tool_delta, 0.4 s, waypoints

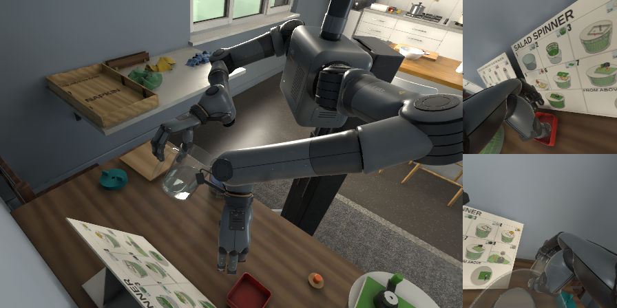R -127 502 547, -22 86 -46, -83 -42 -36, 39, tips 16 17 124, 26 72 125, 6 73 125, -14 64 121. L 44 578 302, 0 100 0, -2 0 100, 38, tips 16 -19 124, 26 -74 124, 6 -74 125, -13 -40 66. Base. Camera 747, 6 65 75, 100 -10 0

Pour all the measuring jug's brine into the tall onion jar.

R523499484493506473485t507540487i498476492m500484495r500500500 L500500500t500500500i500501500m500499500r500500500 B500500500
